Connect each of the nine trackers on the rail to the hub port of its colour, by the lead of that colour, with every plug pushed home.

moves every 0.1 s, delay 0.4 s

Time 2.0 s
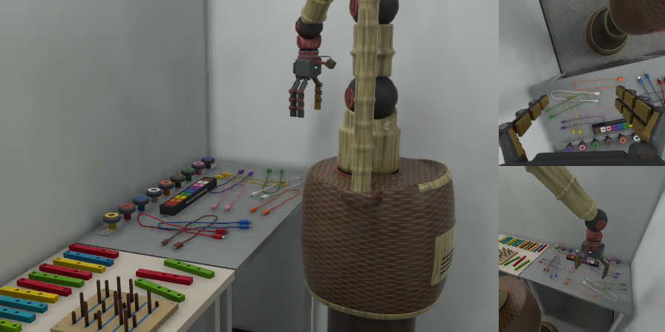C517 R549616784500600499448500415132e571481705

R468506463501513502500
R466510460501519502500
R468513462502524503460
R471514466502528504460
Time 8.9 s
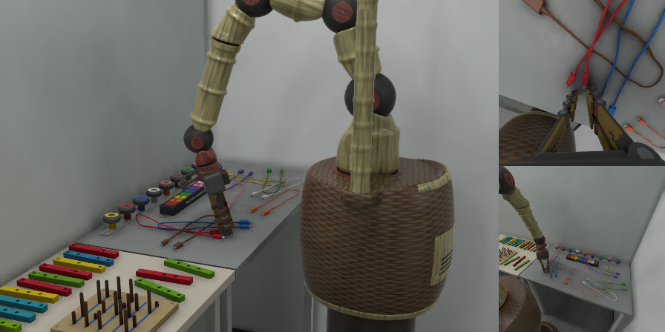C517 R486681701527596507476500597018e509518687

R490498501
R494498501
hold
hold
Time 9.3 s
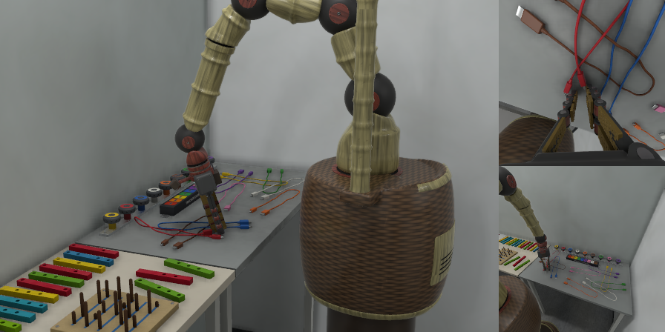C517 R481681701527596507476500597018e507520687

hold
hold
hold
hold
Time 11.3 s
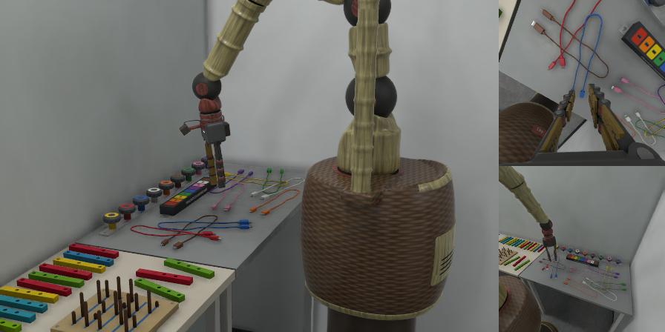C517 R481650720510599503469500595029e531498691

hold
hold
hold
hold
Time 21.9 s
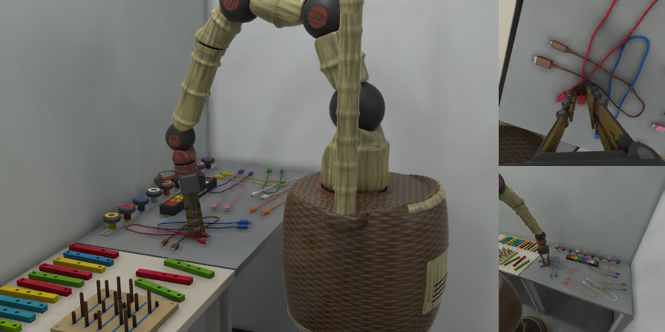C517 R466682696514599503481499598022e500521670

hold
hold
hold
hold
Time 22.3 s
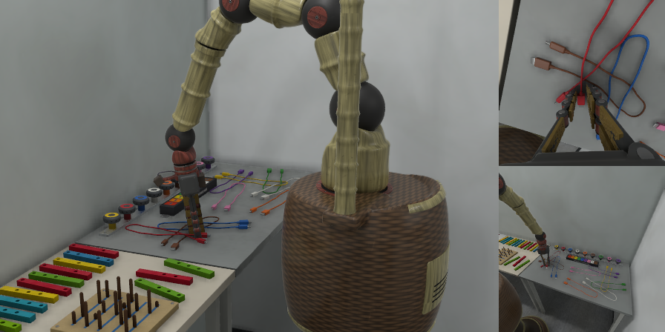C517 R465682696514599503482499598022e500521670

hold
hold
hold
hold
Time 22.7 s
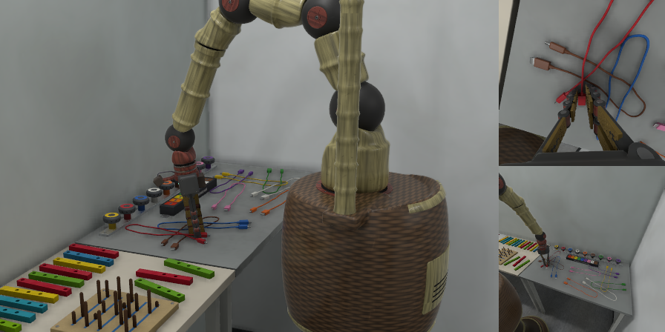C517 R465682696514599503482499598017e500521670

hold
R502490500
R501478501
R500462505499502505500
R500455508498504510500
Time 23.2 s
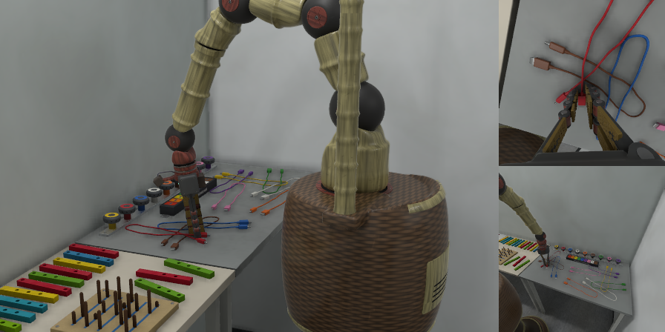C517 R465682696514599503482499598016e500521670

R498458514497506517500
R496467518497507520500
R495478520498507520500
R495485518499506517500
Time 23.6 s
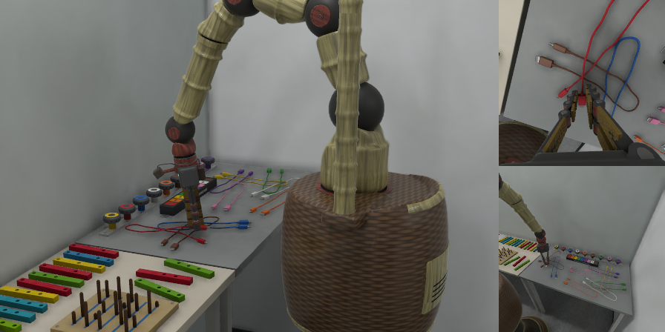C517 R465675697512599503483499599016e504515669

R496489515499505514500
R496490514500504513500
R497492513500504512500
R497493512500504512500
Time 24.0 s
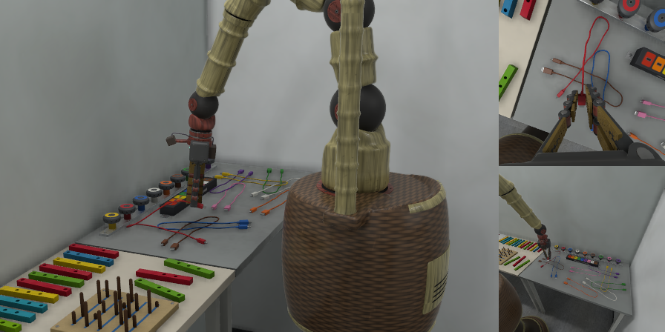C517 R463660704485599499493499600016e520504669

R496494512500505513500
R496494514501505514500
R494494518501506517500
R492493521502507520500
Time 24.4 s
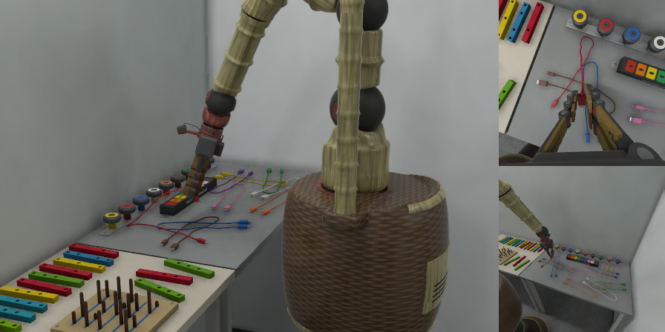C517 R461657709469595500499500600016e529506668

R491494524503508523500
R490494526504508524500
R488495528505509526500e495521521
R486497532506510528500e488522532
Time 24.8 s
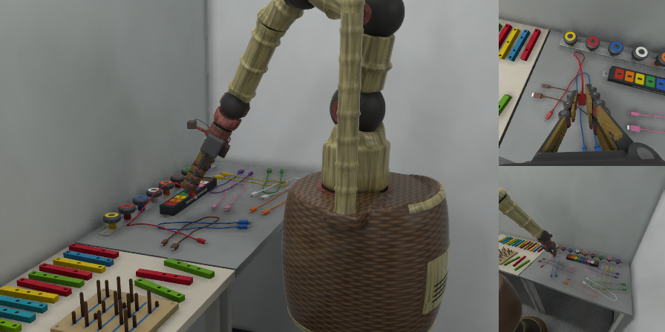C517 R459655716449586503507500600016e539514665

R486498535507511529500
R485499536508510528500
R484499535509510526500
R486514528507508519500
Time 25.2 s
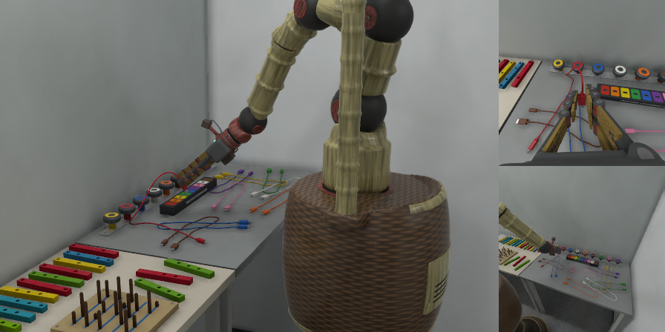C517 R454653726424564514518500598016e544526666

R488531519504505512500
R492534509e482541523
R496526502500501502500e484524520
R499513498e488511513
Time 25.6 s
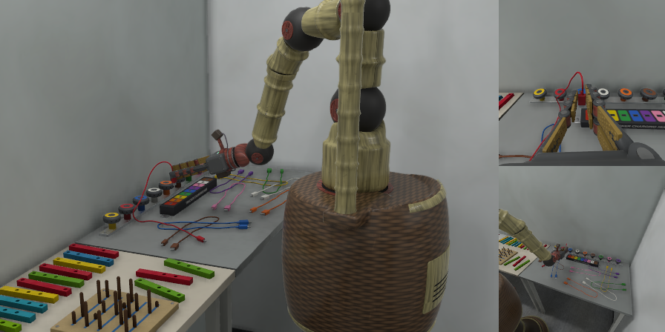C517 R448653740410533528530500595016e538542679

R500505496e492505508
R500500498e494502505
Re496503503
hold
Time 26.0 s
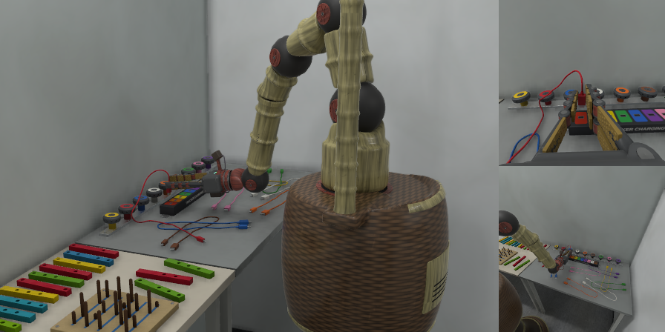C517 R443664748408517535536500593016e531558688

hold
hold
hold
R500498498
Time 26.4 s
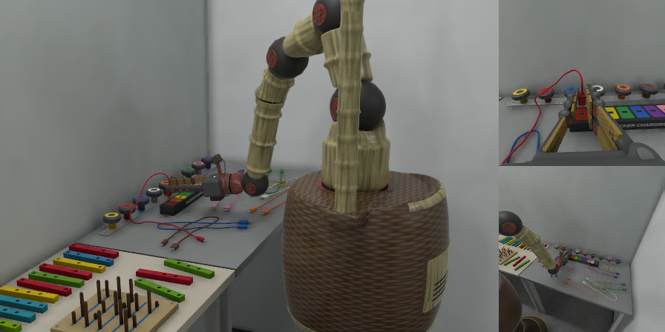C517 R443667748408517535536500593016e529558690

R500498497
hold
hold
R500498499
hold
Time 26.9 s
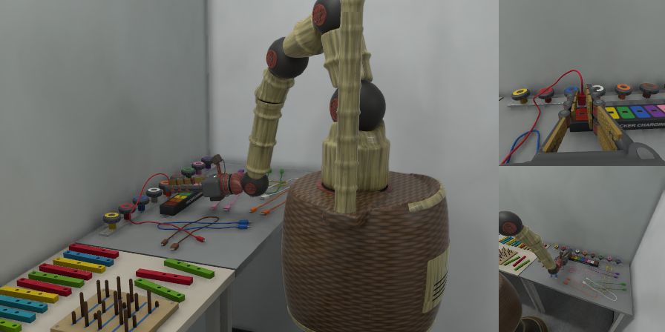C517 R443667748408517535536500593016e529558690

R501499499502500500500
R504501497504500498500
R505503496505500497500
R504501497
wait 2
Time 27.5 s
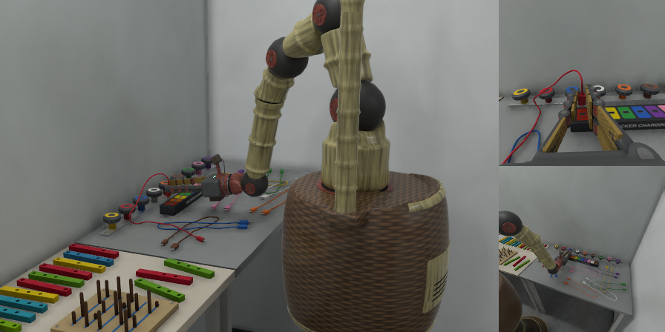C517 R443667747408517535536500593016e529558690

hold
hold
R500501499
R500504499
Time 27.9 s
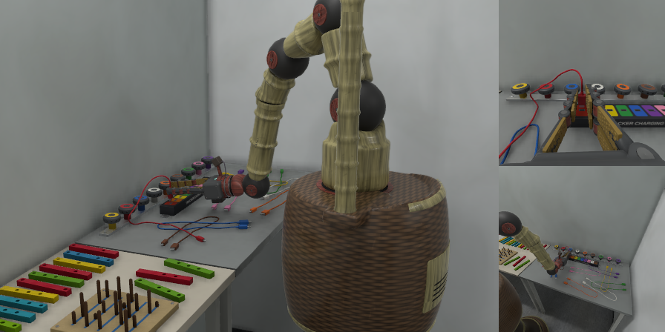C517 R444669746408518536536495593016e530559690

R501504499
R501503500500500499500
R501502499
R501502499
R501505498
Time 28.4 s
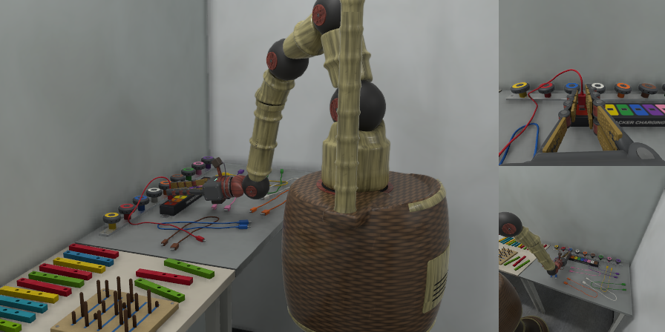C517 R444670746408518536536495593016e529560690

R501507498
R502509498
R502510498
R502512498
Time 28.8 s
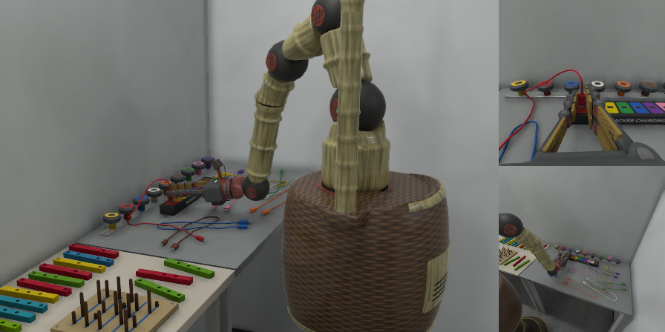C517 R444671747409518536536494593016e529561690

R502511498
R502511498499500498500
hold
hold
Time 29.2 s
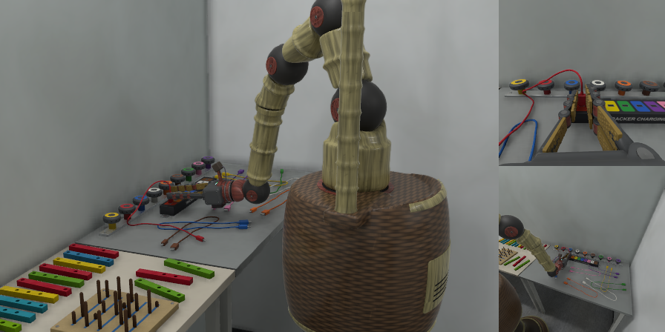C517 R444672746408517536535494593016e529563691

hold
hold
hold
hold
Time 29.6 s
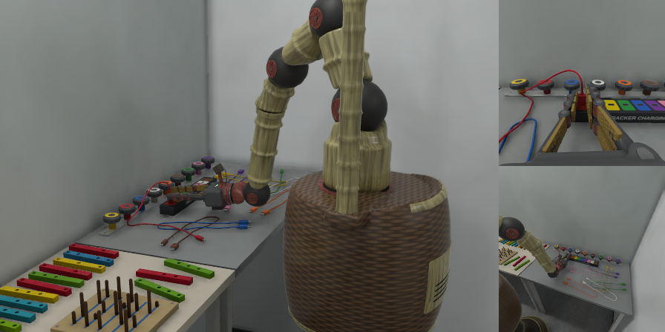C517 R444673747408515536535495593016e528565692

hold
hold
hold
hold
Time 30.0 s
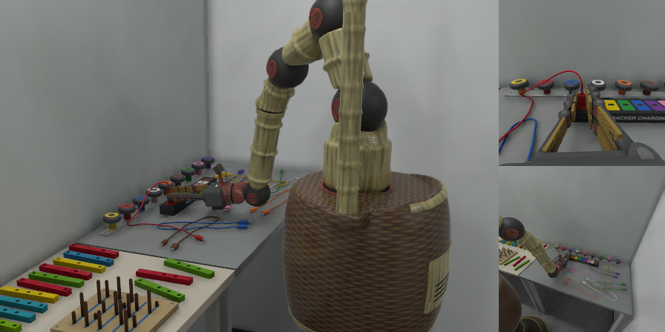C517 R444673747408515536535495593016e528565692

hold
hold
hold
hold
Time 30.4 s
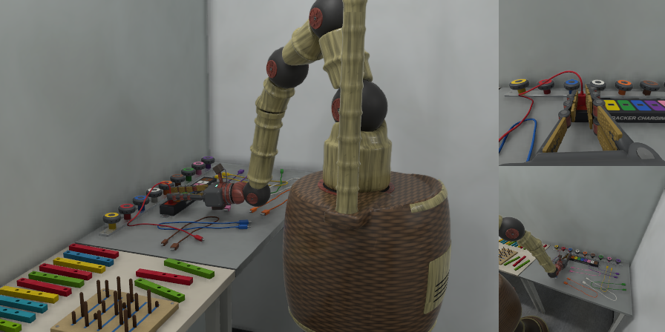C517 R444673747408515536535495593016e528565692

R501505498
R501500499499500496510
R501499499499500497507
R501499499
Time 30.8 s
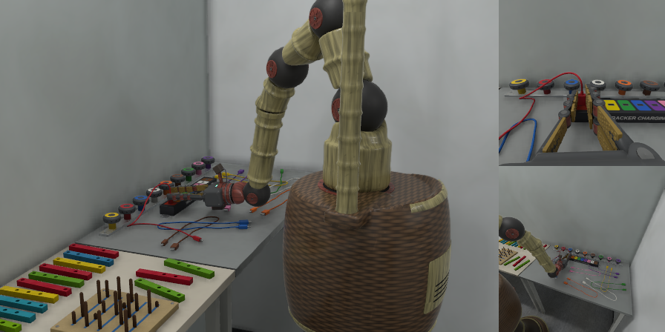C517 R444673747408515536535495593016e528565692

hold
Re495497503
hold
R502496498
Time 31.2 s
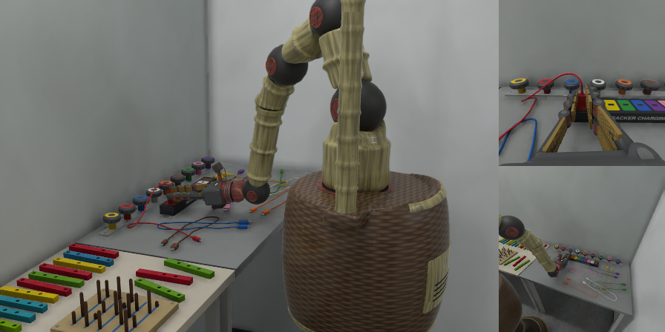C517 R444673747408517535535495594016e529563692

R512494494
R525490490500500499500
R538482485498499495500
R546475481496498490500
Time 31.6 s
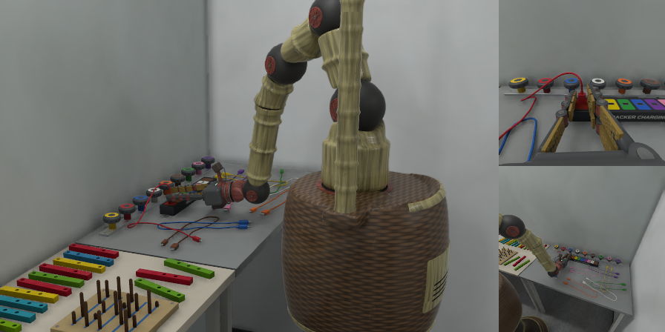C517 R444674747408518536535495593023e528562692

R540470480495490486500
R526471480495478484500
R512476485496470483500
R504484487498465484500
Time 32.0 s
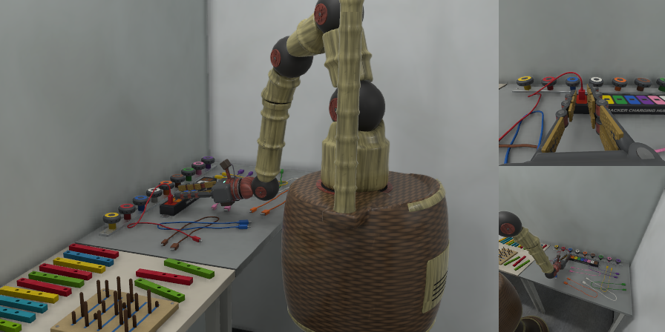C517 R453670743409522535535495594023e534555690

R499488487500463487500
R497490488502461488500
R496491487504459489500
R495492487505457490500
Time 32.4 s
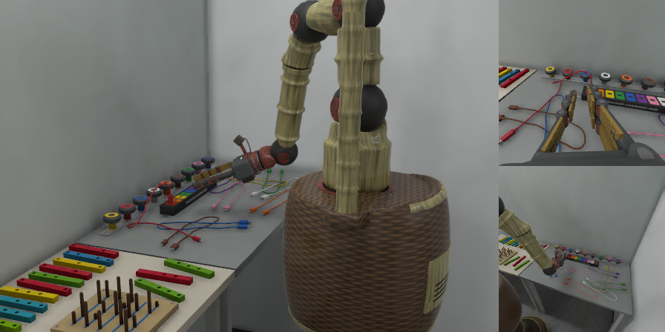C517 R465659736410540515515495599023e544534689

R493493485506456491500
R492494485507455492500
R491494483509455493500
R491494481510454494500
